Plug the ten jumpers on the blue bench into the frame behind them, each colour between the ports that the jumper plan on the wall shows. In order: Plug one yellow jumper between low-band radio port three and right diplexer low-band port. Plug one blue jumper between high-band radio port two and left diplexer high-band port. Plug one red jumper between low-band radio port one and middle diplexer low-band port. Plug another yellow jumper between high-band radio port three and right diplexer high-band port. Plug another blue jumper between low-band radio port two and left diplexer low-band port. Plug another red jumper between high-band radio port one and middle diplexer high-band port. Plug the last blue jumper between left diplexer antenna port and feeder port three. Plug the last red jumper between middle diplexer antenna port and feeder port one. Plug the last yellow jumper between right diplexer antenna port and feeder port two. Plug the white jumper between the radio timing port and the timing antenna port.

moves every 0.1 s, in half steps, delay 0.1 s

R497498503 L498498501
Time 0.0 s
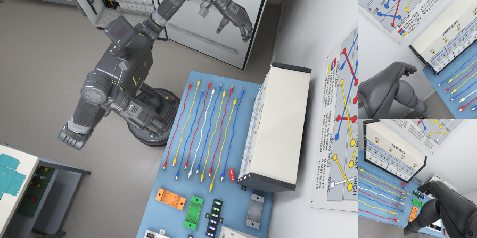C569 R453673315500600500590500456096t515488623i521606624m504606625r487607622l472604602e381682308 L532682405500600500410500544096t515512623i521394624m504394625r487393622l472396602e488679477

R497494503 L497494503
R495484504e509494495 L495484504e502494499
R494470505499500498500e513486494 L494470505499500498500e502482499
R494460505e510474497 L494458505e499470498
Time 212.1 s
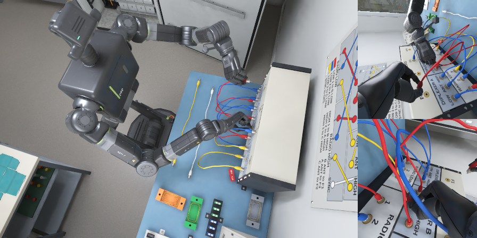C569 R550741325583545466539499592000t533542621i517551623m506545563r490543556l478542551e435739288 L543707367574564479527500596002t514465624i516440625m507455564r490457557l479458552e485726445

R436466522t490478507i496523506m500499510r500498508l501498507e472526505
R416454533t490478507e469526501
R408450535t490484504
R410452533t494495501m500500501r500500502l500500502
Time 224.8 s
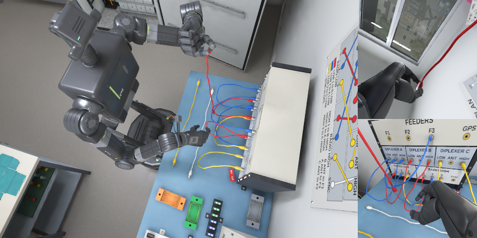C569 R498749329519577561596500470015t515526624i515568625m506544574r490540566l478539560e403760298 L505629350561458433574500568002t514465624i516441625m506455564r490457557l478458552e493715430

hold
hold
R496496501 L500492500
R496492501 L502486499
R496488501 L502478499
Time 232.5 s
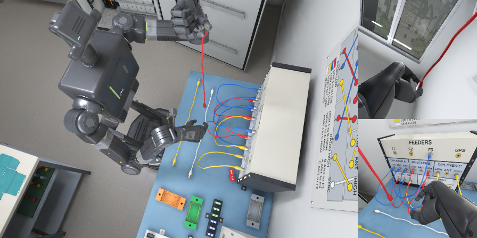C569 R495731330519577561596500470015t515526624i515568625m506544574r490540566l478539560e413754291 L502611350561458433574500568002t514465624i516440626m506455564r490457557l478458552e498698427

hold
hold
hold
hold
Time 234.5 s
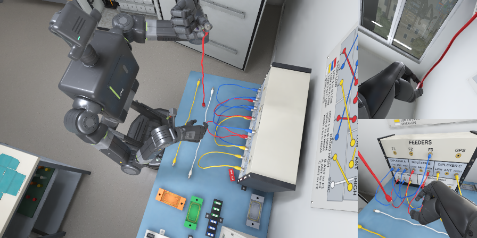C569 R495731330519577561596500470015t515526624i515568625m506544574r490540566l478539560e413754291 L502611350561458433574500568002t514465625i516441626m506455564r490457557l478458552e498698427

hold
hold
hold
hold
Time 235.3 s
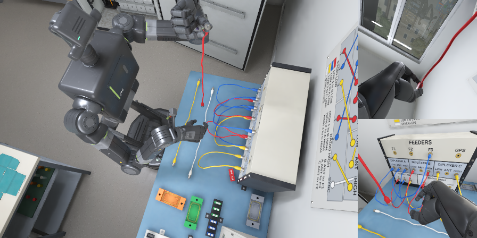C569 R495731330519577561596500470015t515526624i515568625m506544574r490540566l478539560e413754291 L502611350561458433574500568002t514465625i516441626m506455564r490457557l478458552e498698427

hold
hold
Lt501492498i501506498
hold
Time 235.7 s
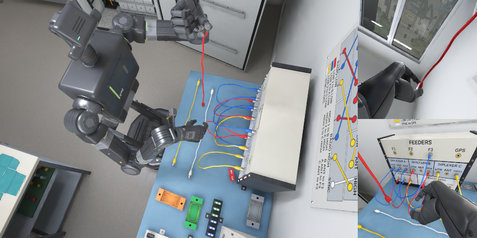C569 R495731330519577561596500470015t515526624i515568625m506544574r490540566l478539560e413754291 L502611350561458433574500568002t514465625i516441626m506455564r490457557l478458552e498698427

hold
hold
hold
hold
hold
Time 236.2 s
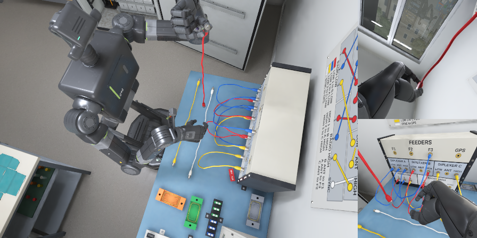C569 R495731330519577561596500470015t515526624i515568625m506544574r490540566l478539560e413754291 L502611350561458433574500568002t514465624i516440626m506455564r490457557l478458552e498698427

hold
hold
hold
hold
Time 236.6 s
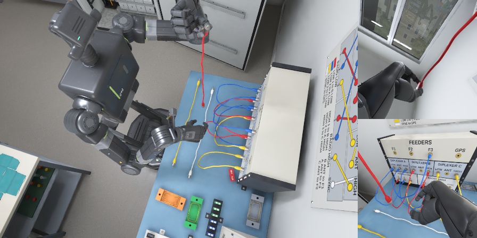C569 R495731330519577561596500470015t515526624i515568625m506544574r490540566l478539560e413754291 L502611350561458433574500568002t514465624i516440626m506455564r490457557l478458552e498698427

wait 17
R499496517
R503496535
R506494553e522498518
R509494560e527490504
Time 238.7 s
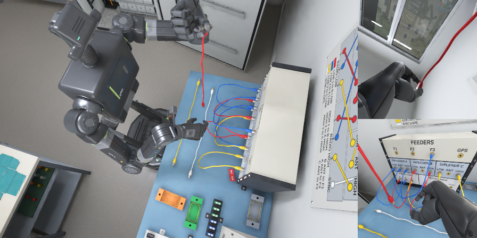C569 R495731333519577561596500470015t515526624i515568625m506544574r490540566l478539560e414754293 L502611350561458433574500568002t514465624i516440626m506455564r490457557l478458552e498698427

R507496556500502500500e526490502
R505496542e521490500
R502496525e512492498
hold
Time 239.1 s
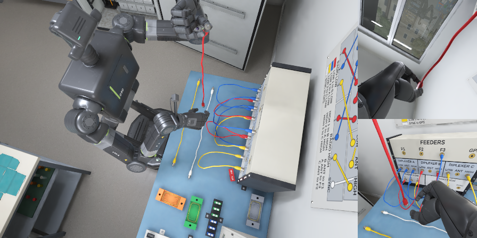C569 R497731344519577561595501470015t515526624i515568625m506544574r490540566l478539560e420753294 L502611350561458433574500568002t514465624i516440626m506455564r490457557l478458552e498698427

hold
hold
hold
hold
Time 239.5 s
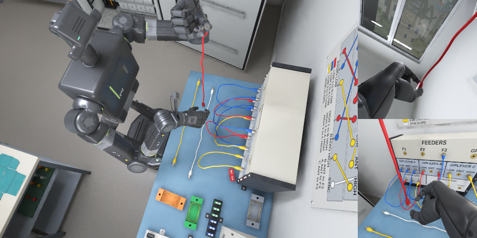C569 R497730345519577561595500470015t515526624i515568625m506544574r490540566l478539560e420752293 L502611350561458433574500568002t514465624i516440626m506455564r490457557l478458552e498698427

hold
hold
R500500506e505496494
R502500512e508494491
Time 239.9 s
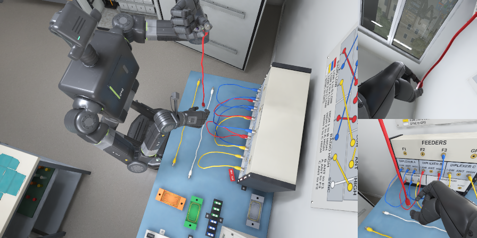C569 R497730345519577561595500470015t515526624i515568625m506544574r490540566l478539560e420752293 L502611350561458433574500568002t514465624i516440626m506455564r490457557l478458552e498698427

R504498518e510492493
R505498522e513490496
R504498520
R500500515
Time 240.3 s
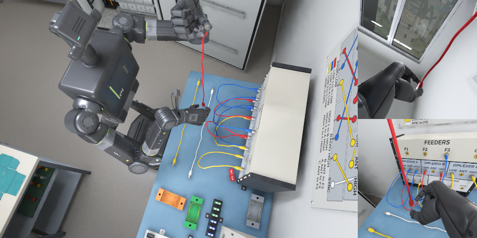C569 R499731349519577561595501470015t515526624i515568625m506544574r490540566l478539560e423750292 L502611350561458433574500568002t514465624i516440626m506455564r490457557l478458552e498698427

R499498509
hold
hold
Rt500504500i500499500
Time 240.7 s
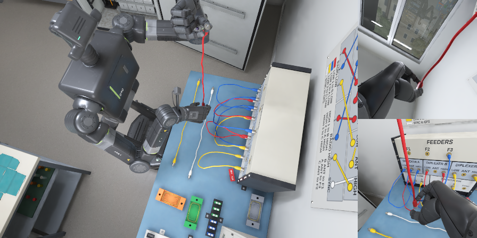C569 R499731351519577561595500470015t515526624i515568625m506544574r490540566l478539560e423750293 L502611350561458433574500568002t514465624i516440626m506455564r490457557l478458552e498698427

Rt500506500i500497500
Ri500497500
Rt500505500i500496500
Rt500504500i500496500
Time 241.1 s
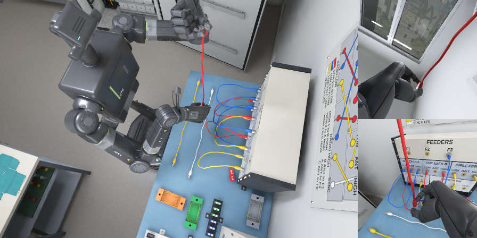C569 R499731351519577561595500470008t515532625i515565625m506544574r490540566l478539560e423750293 L502611350561458433574500568002t514465624i516440626m506455564r490457557l478458552e498698427

Rt500504500i500496500
Rt499505500i500496500
Rt499505500i500496500
Rt500503499i500497499
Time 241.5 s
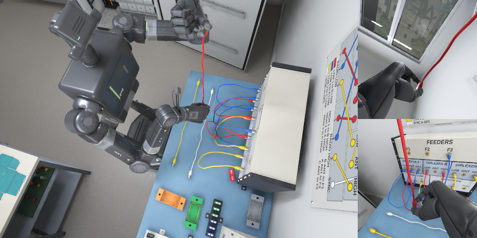C569 R499731351519577561595500470002t515536625i515562626m506544574r490540566l478539560e423750293 L502611350561458433574500568002t514465624i516440626m506455564r490457557l478458552e498698427

Rt501507497i501493497m500500498r500500498l501500498
Rt502511495i502489496m500500497r500500497
Rm500500497r500500497l501500497
Rm500500497r500500497
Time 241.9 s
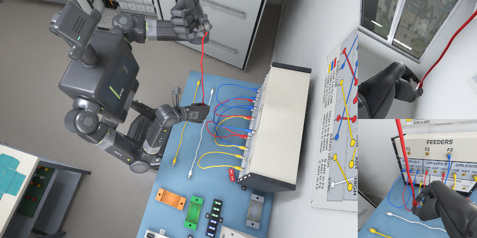C569 R499731351519577561595500470000t515537624i516561625m506544572r490540563l479539557e423750293 L502611350561458433574500568002t514465624i516440626m506455564r490457557l478458552e498698427

Rt501510497m500500497r500500497l501500497
Rm500500497r500500497
hold
Rm500500497r500501497l500500498
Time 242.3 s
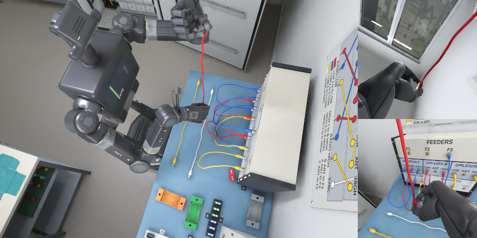C569 R499731351519577561595500470000t515537624i516561625m506544568r490540560l479539554e423750293 L502611350561458433574500568002t514465624i516440626m506455564r490457557l478458552e498698427

Rt502512496i502488496m500500497 L498500501
Rt502514495i502486495m500500497r500501498l500501498 L497516505503498501500e497516503
Rm500500497r500501498 L499536511504498505500
R497498499497500499500l500501499 L499564517505496509500
R496498493495498497500m500501498r499501499l500501499 L502588525508494512500
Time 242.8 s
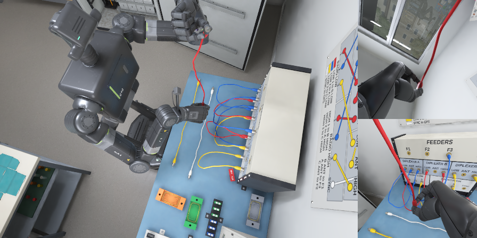C569 R499731351519577561595500470000t515537624i516560625m507544564r490541557l479540552e423750293 L502616352563460433573501568002t514465624i516440626m506455564r490457557l478458552e497704430

R492500482490492495500 L501600529509494514500
R488500468484484490500 L503604529509494514500t502492497i501508497e464578547
R485502459477480486500 L502604525511492513500t502490497i501509497r499500499e459576544
R482504451474478485500 L501602523511492513500t502489496i501510497m500500499l500500499
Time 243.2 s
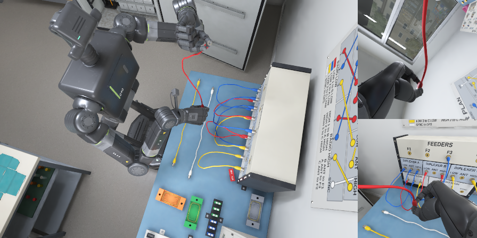C569 R497732346519581555597493477001t515537624i516560625m507545563r490542556l478541551e420748285 L503638358570471434569504572002t514465624i516441625m506455564r490457557l478458552e490721440

R482504449472478486500 L500600525509494514500t502487495i502512496
R480504450472478486500 L502602527509494514500t501489497i501510497
R481504452472476484500r500501499l500501500 L503604529509492514500t501491497i501509497r500499499e432562551
R481504452472476486500 L502600527509492514500t501493498i501508498e428558546
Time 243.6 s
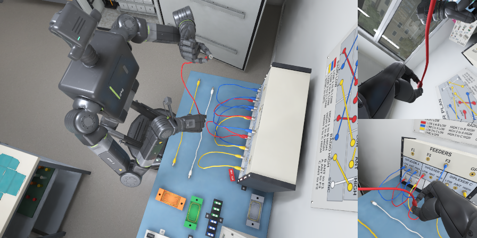C569 R494733335520589541598480496001t515537624i516560625m507545563r490542556l478541551e413744273 L504660363575482437565506576002t514464624i516440625m506455563r489457556l478458551e477735452

R481504452472478486500 L502600527509494514500t501493498i501507498r501500500e425552547
R481504452474478485500 L504602526511494513500r500501501l501500501e421544548
R481506452474478485500 L504604526511492513500m500500501e418538545
R481506452472476486500 L504602526509492514500e415532542
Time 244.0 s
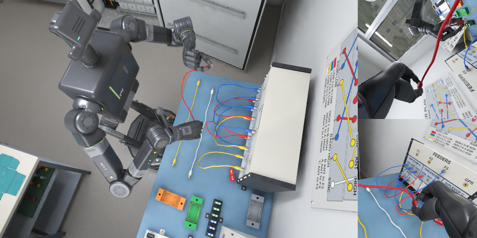C569 R490735324525593526594470517001t515537624i516560625m507545563r490543556l478542551e404738263 L506683369580494440561507579002t514465624i516440626m506455563r490458557l478458551e460745462

R480506450472476486500 L504604526509494516500e414526540
R480506450472478486500 L505602528509494516500i501508498e419518536
R482508451472478486500 L505602528511492513500i501507498e422514533
R483508453472476486500 L507604527511492513500e425510528
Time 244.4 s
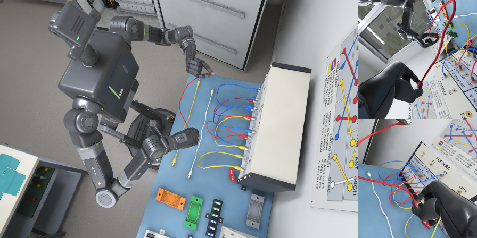C569 R487736314531594513587467536001t515537624i516560625m507545563r490543556l478542551e396733256 L506702374582505443557508582002t514465624i516440626m506455564r490458557l478458552e446748468

R486504456472476486500 L506602525509492514500i501508498e431506522
R491500465472478484500 L506602525509492516500t501493498i501507498e439504519
R506490494472478486500 L511590522509492516500e459502511
R522478524472478486500 L521568514511492515500t501492498i501508498e490502501
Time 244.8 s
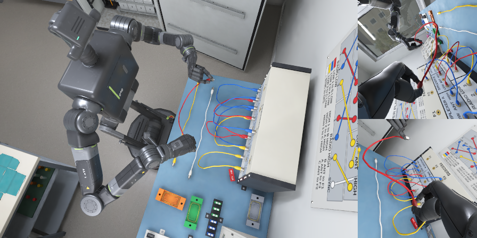C569 R485737305540592500575467557001t515537624i516560625m507545563r490543556l478542551e386724249 L507725380584517448551508586002t514465624i516440626m506455564r490458557l478458552e432750473

R537468545472478486500 L543520497512492519500e545500484
R545466555472476486500 L563476480514490525500t501493498i501507498e599496462
R547464556472476486500 L576442468517488526500i501508497e636486445
R545466555474478485500 L578430463517486526500t501491497i502510496e647470435
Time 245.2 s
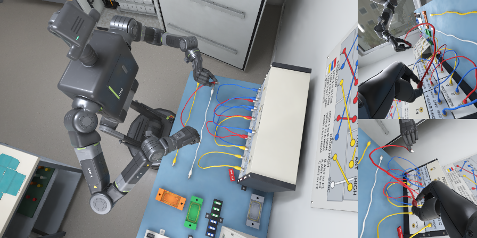C569 R491731312550586489561473574001t515537624i516560625m507545563r490543556l478542551e399726252 L515731380583533456545507589002t514465624i515440626m506455564r490458557l478458552e439750470

R543462556474478485500 L580422460516486524500t501489496i502511496m500500499r500499499l500500499e649452428
R541462556472476486500 L578420461516488524500t502487496i502512496e637436423
R541462556472476484500 L573424464514488525500t502485495i502513496
R541464556474478483500 L565428467514488523500t502484495i502514495
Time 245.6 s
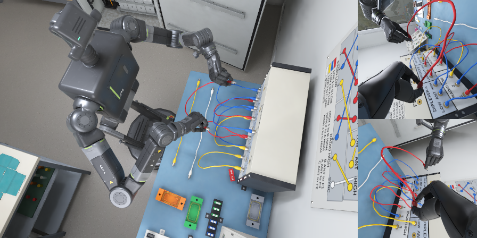C569 R502723325563576482543486589001t515537624i516560625m507545563r490543556l478542551e422723260 L534716371578555470534503594002t513465624i516441625m506455563r490457556l478458551e475737451

R541470550477480486500 L547448475509492516500i502515495
R545482542477480488500 L527466485504496507500
R555510522484486490500 L509484495
R565536500492494494500 L500492500500500500500t502490497i502510497
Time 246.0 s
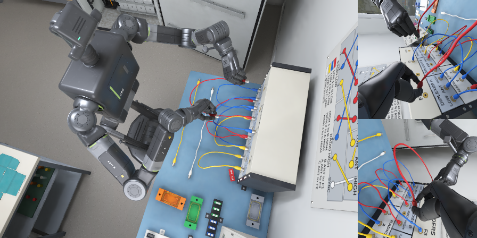C569 R513718335572566479529499596001t515537624i516560625m507545563r490543556l478542551e433720266 L543707367573564478529500596001t513464624i516441626m506455563r490457556l478458551e485727443

R573556485 Lt501494498i501506498
R577566478
R576568476 Lt501493498m500500501r500500501l501500501
R572564477
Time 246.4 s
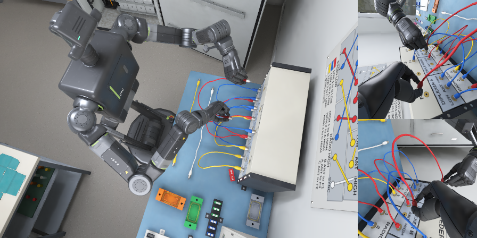C569 R527728332573565479528500596001t516537624i516560625m507545563r490543556l478542551e435722269 L543707367573565478529500596002t513465624i516441626m506455563r490457556l478458551e485727443

R560552483
R544540486
R529526491
R517516493
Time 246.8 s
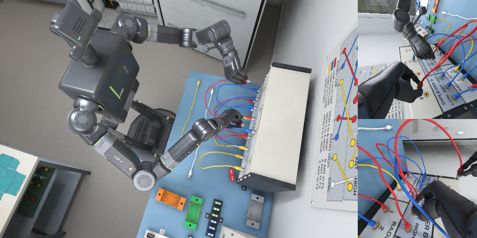C569 R541741328573565479528500596001t516537624i516560625m507545563r490543556l478542551e438724274 L543707367573564478529500596002t513465624i516441626m506455564r490457557l479458552e485727443

R507506496
hold
hold
hold
hold
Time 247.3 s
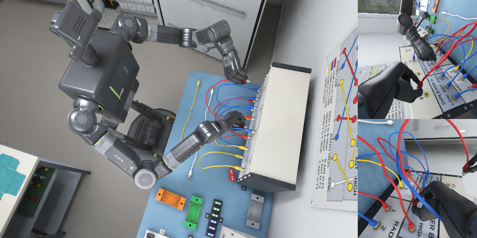C569 R543742327574564479528500596001t516537624i516560625m507545563r490543556l478542551e438724274 L543707367573564478529500596002t513465624i516441626m506455564r490457557l479458552e485727443

hold
L497496499
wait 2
L497498499
hold
R494494502
R487488504
R473476507
R457462511
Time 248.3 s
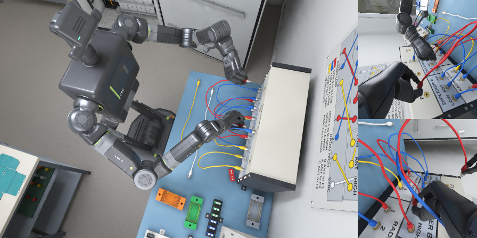C569 R540740328573564479528500596001t516537624i516560625m507545563r490543556l478542551e437724273 L543707367573564478529500596002t513465624i516441626m506455564r490457557l479458552e485727443

R442448516500498500500
R428438518
R421430521
R417426522
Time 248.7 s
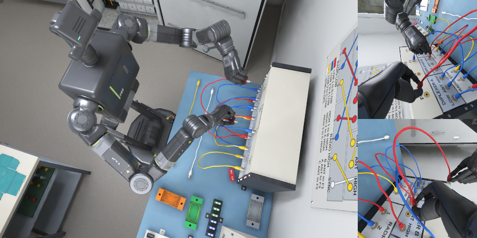C569 R529730331574564479527500596001t516537624i516560625m507545563r490543556l478542551e435723270 L543707367573564478529500596002t513465624i516441626m506455564r490457557l479458552e485727443

R415428525500502500500
R413432523500504500500
R406440521500508500500
R399450519500512500500
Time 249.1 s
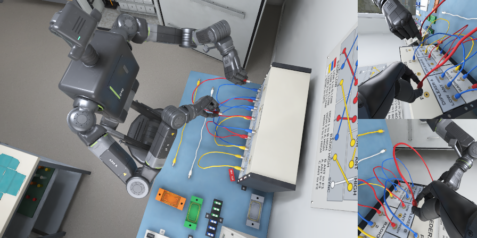C569 R511716336574564478529500596001t516537624i516560625m507545563r490543556l478542551e434720266 L543707367573564478529500596002t513465624i516441626m506455564r490457557l479458552e485727443

R398460515500516500500
R403470512500520500500
R427486506500524500500
R460504498500530500500
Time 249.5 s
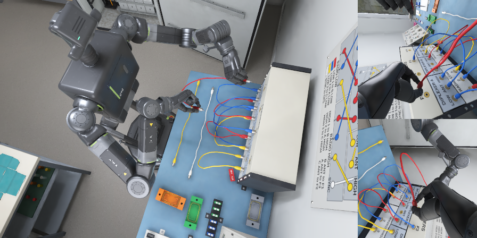C569 R490709339570563468542499591001t516537624i516560625m507545563r490543556l478542551e437717267 L543707367573564478529500596002t513465624i516441626m506455564r490457557l479458552e485727443

R485518492500536500500
R494528487500540500500
R491532486502540499500
R486536483502540499500
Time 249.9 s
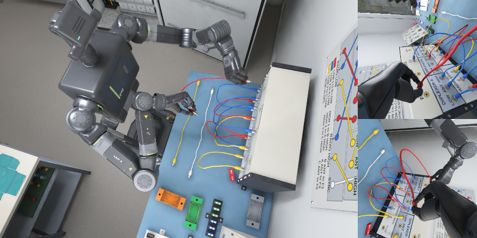C569 R487714336561564452562499578001t516537624i516560625m507545563r490543556l478542551e440719272 L544707367573564478529500596002t513465624i516441626m506455564r490457557l479458552e485727443

R482532483500534500500
R483526485499526498500
R484520488499522498500e506506511
R483518493500518500500e524440484
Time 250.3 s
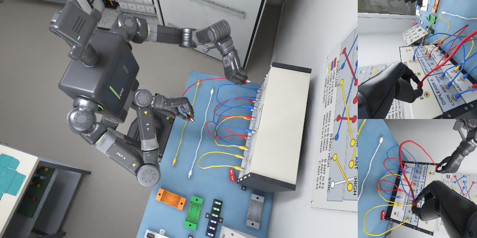C569 R484720332549563441578497562001t516537624i516560625m507545563r490543556l478542551e441723276 L543707367573564478529500596002t513465624i516441626m506455564r490457557l479458552e485727443

R484526490500522500500e545358463
R484538482500528500500e551316475
R485550478503536501500e550324512
R494558481503540501500e546372546
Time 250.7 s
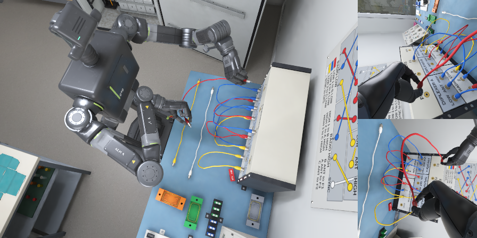C569 R480729329536563431590497544001t516537624i516560625m507545563r490543556l478542551e451691274 L543707367573564478529500596002t513465624i516441626m506455564r490457557l479458552e485727443

R505564488502540499500e542424560
R510566491502540499500e536460566
R510566491502540499500e530488562
R509566489501540497500e525506553
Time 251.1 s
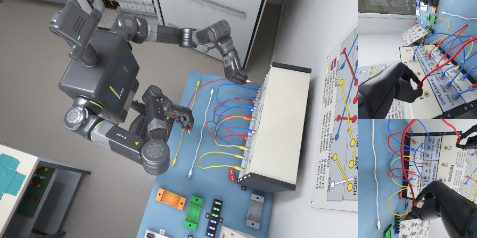C569 R482742326515563424599497517001t516537624i516560625m507545563r490543556l478542551e459681287 L543707367573564478529500596002t513465624i516441626m506455564r490457557l479458552e485727443

R507568489501540497500e520526550
R506572494502538499500e516538543
R508580498502538499500e513550540
R506590500502538499500e508570544
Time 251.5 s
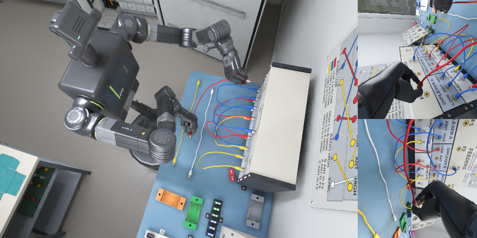C569 R483756324496564423600496492001t516537624i516560625m507545563r490543556l478542551e462685294 L543707367573564478529500596002t513465624i516441626m506455564r490457557l479458552e485727443

R505588503501536497500e501574537
R501570504501526497500
R501546502501516497500
R498520501502508499500
